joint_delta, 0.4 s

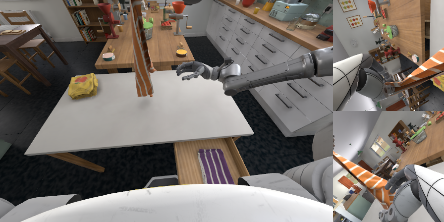R joints 89 73 -118 116 68 35 98, 599 -124 1086, -28 95 -14, 96 28 0, 50, tips 13 18 134, 25 84 135, 7 84 135, -12 84 131. L joints 147 21 -126 91 92 -85 41, 663 51 1351, 11 92 -37, -98 16 9, 0, tips 18 -48 133, 26 -59 135, 6 -55 134, -11 -52 132. Torso joints 724. Base. Camera 130 -9 1414, 60 -5 -80, -9 -100 0

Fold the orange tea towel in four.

R500500500500500500500501t500500500i500500500m500500500r500500500 L500500500500500500500501t501483493i497512495m500504498r500500500 B500500500
